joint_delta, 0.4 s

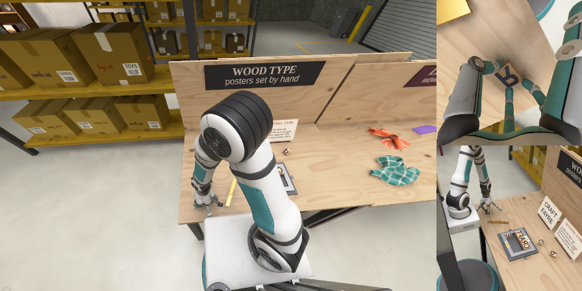R joints -42 26 140 1 14 -44, 301 218 26, 0 0 -100, 9 100 0, 51, tips 0 -34 148, 113 -37 129, 20 28 147, -20 27 148, -110 -35 132. Torso joints 743. Base. Camera 18 180 835, 64 -7 -77, -11 -99 0

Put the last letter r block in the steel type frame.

R499493502500505500485t500504498i493502506m498497499r503496498l502500502 B500500500
